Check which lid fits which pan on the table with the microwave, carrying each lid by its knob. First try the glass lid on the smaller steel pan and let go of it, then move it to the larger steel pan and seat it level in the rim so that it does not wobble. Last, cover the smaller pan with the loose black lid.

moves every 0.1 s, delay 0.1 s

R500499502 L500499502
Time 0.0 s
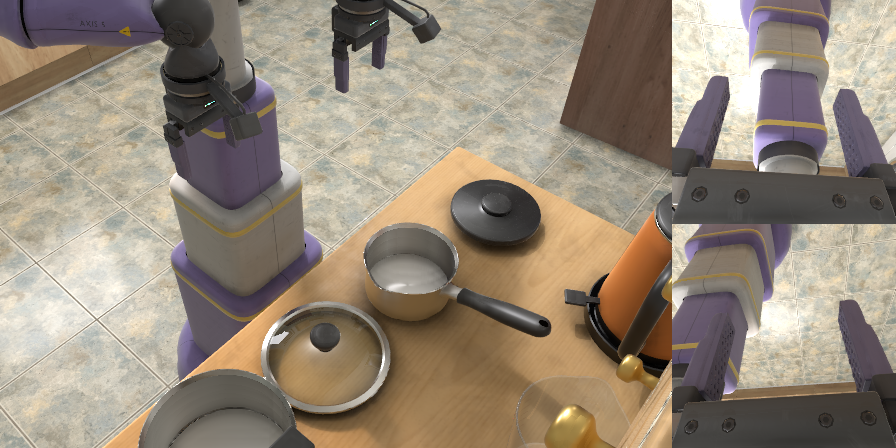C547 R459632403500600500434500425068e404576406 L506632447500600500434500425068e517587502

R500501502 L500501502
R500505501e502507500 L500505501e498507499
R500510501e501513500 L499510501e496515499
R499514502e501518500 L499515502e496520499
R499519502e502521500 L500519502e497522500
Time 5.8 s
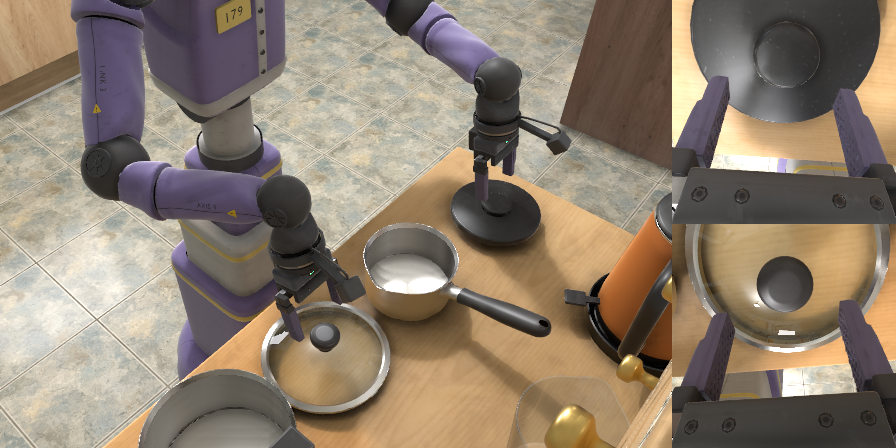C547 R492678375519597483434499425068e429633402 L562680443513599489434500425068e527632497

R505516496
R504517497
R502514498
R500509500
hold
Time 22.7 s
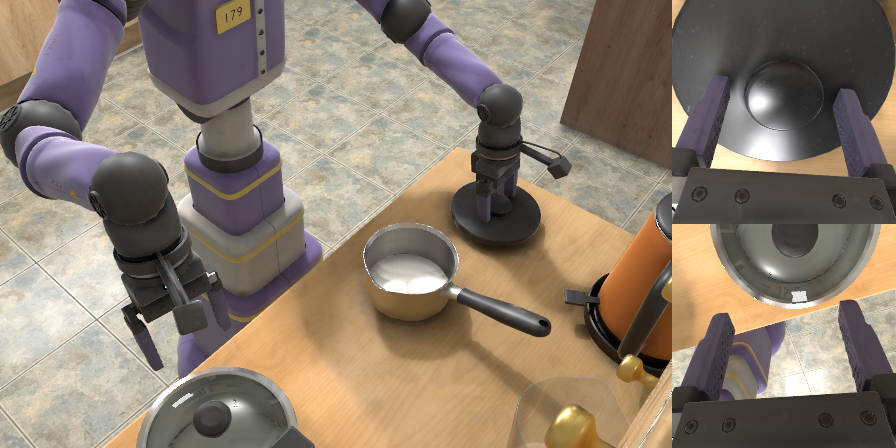C547 R461643342516597479420500439068e416613392 L564690441513598488434500425065e525632491

L499499502500500500460
L499499502500500500490
L499499502500500500490
L499499502500500500490
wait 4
L499491502
L498480501
L495468498
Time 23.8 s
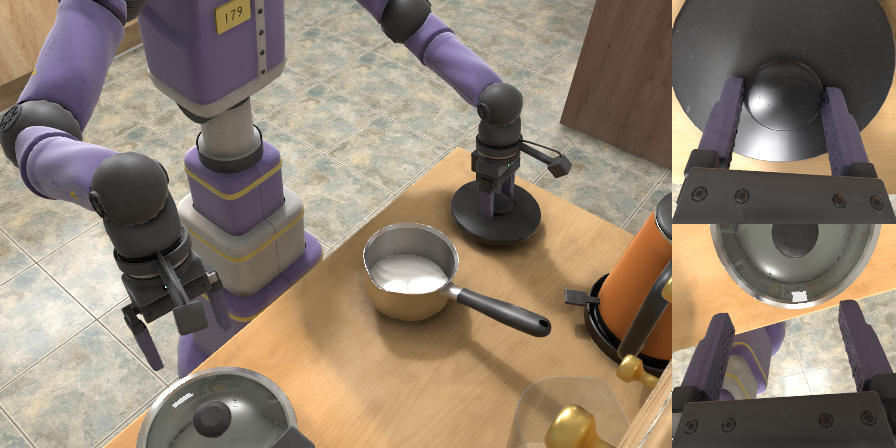C547 R461643342516597479420500439068e416613392 L564689441513598488434500425050e525632492

L491459495
L484458488
L477461481
L470470475
L465480470
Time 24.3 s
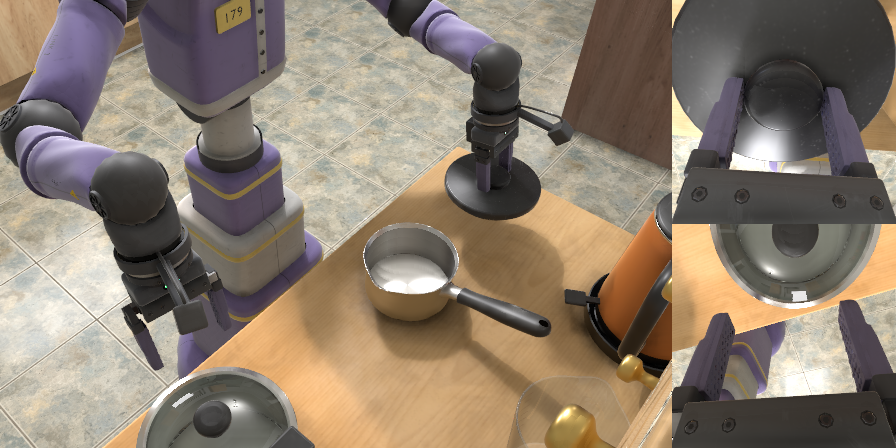C547 R461643342515597479420500439068e416613392 L557669435513598488434500425050e527629491

L462489468
L461495467
L461498467
L463500469
L468502474
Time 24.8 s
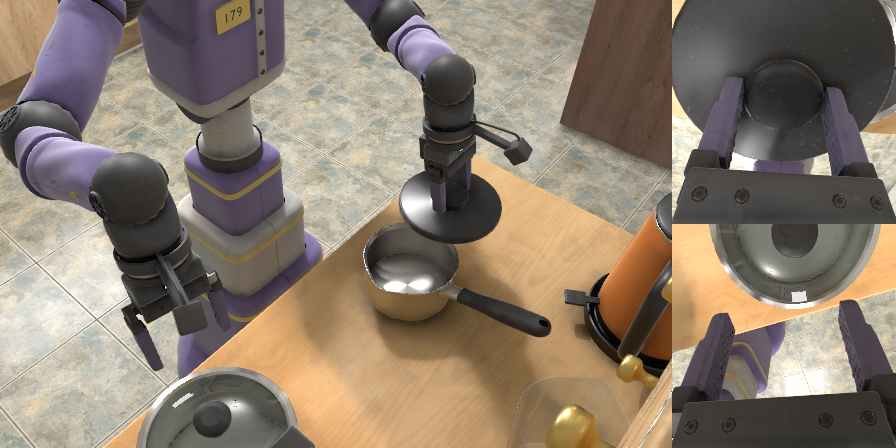C547 R461643342515597479420500439068e416613392 L537663416513599489434500425050e519627476

L474504479
L483506487
L491506495
L496503500
hold
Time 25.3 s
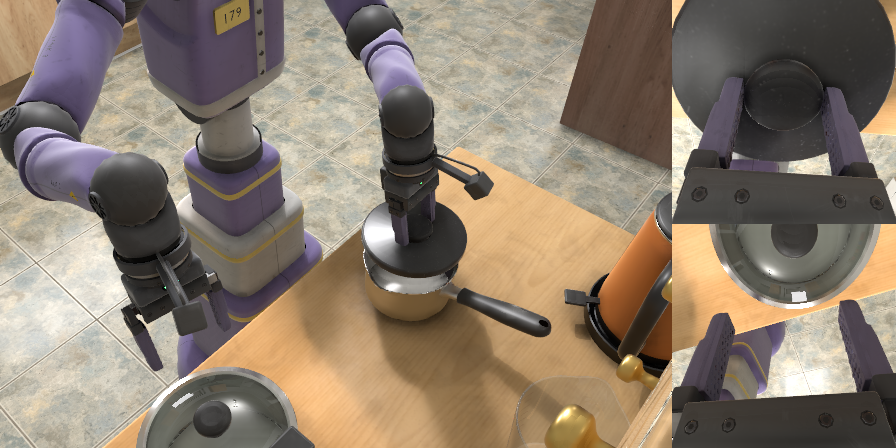C547 R461643342515597479420500439068e416613392 L525666405513598489434500425050e511625466

L499499502
hold
L499500502
L500505501
L500511501
L500514502
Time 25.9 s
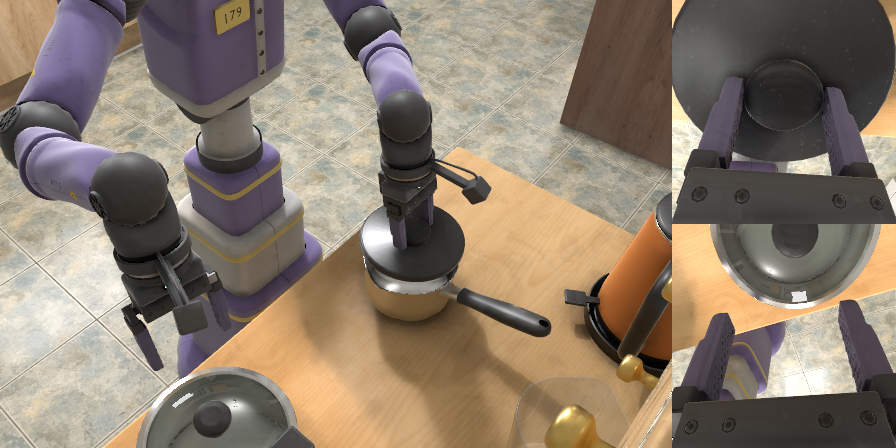C547 R461643342516597479420500439068e416613392 L525668404513598488434500425050e510625466

L500514503
L500511503
L499507503
L499503503
hold
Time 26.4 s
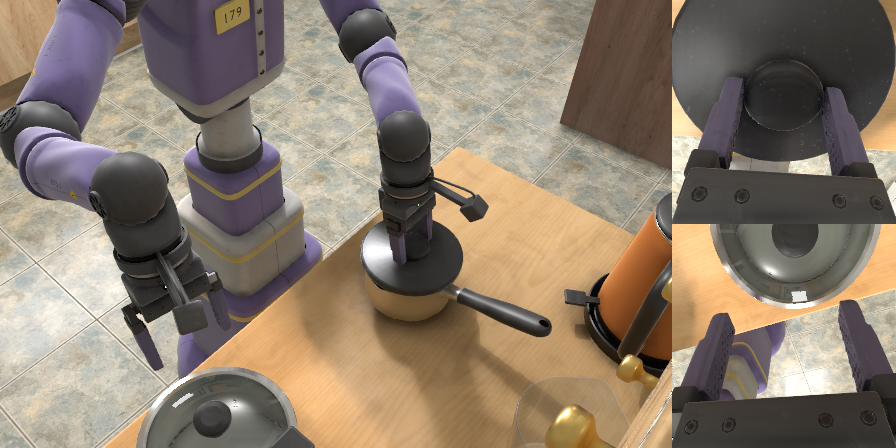C547 R461643342516597479420500439068e416613392 L525675404513598488434500425050e509626465

hold
L499502502501500500518
hold
L499502503500500500500
hold
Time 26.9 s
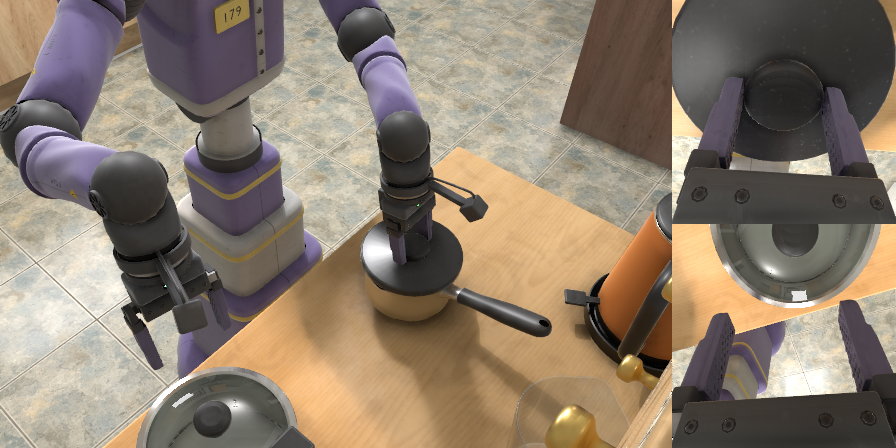C547 R461643343516597479420500439068e416613392 L525675404513598488434500425053e508625465

hold
hold
L499495503
L499486504
L498474508e510496504
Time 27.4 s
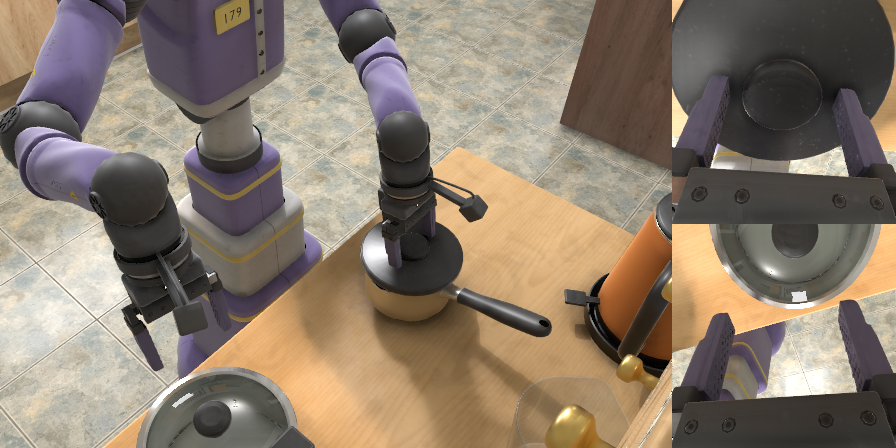C547 R461643342515597479420500439068e416613392 L525674404513598488434500425068e509626465

L496462514
L495459519
L494464522
L494473520
L495483515
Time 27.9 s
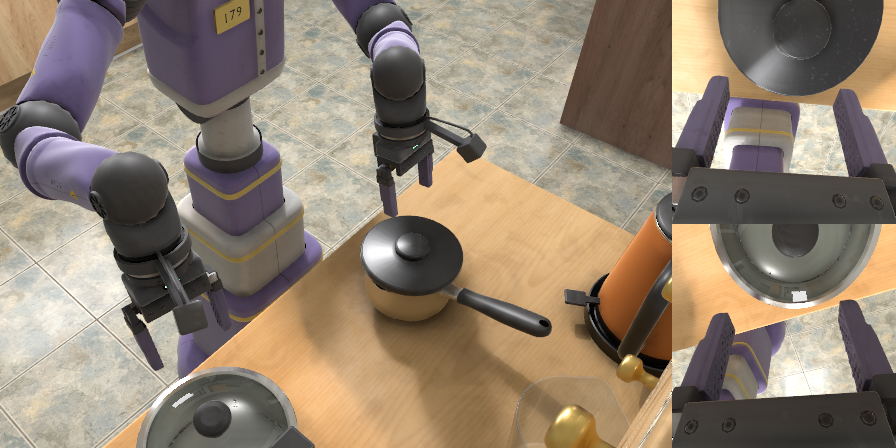C547 R461643342516597479420500439068e416613392 L522655412513598488434500425068e515626471

L497491510e506496502
L499496506
hold
hold
hold
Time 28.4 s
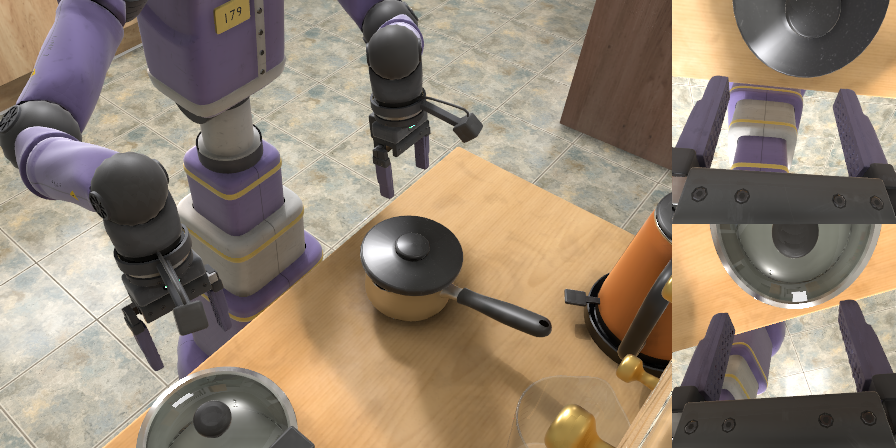C547 R461643342516597479420500439068e416613392 L522652415513598488434500425068e518626473

hold
hold
hold
hold
hold
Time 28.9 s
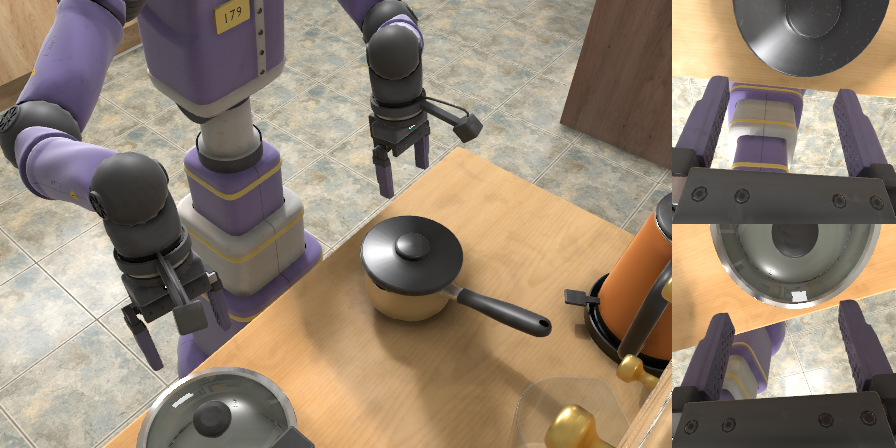C547 R461643342516597479420500439068e416613392 L522652415513598488434500425068e518626473

done
